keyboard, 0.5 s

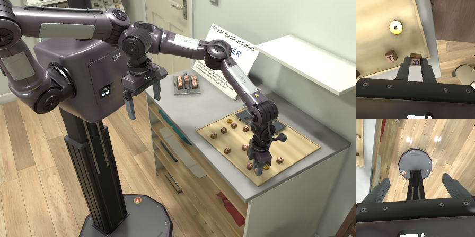R -129 578 811, 0 100 0, -59 0 -81, 110. L 271 947 868, 1 100 0, 17 -1 -99, 23. Base. Camera 1004, -3 62 79, 100 4 0

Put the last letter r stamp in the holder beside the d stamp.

L> a35 r27 w94 q11 x8
